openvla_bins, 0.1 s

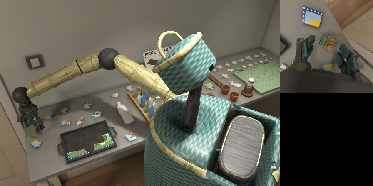R -599 190 1356, 1 77 63, -87 -31 39, 75. Base. Camera 1057, -1 -78 -63

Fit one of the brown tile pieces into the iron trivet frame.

128 133 132 128 129 128 153 128 128 128
